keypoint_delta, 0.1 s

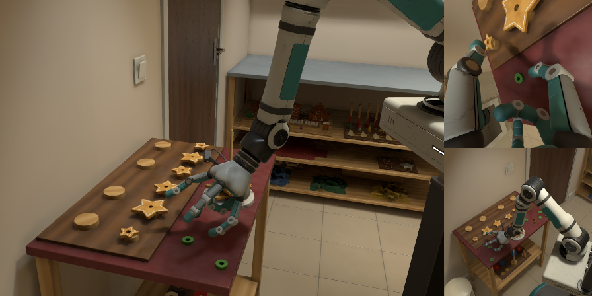R -26 514 819, -59 75 -31, 81 54 -24, 88, tips 0 -93 146, 41 -14 147, -12 -17 93, -25 34 147, -86 -28 147. Base. Camera 566, 1 38 92, 100 -4 0

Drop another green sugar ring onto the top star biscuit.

R499506496i501500501m500500500r500500501l500500500 B500500500
